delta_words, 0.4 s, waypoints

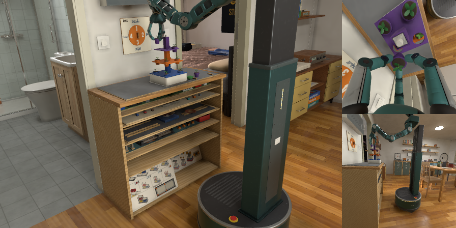R -94 187 1798, -8 99 9, -31 6 -95, 33, tips 0 -25 152, 21 12 152, -23 13 152. Base. Camera 1307, -2 37 93, 100 4 0

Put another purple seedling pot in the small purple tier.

R right 7 down 15 away 12 cw 2 close 15t500508497i489494495m510493496 B500500500
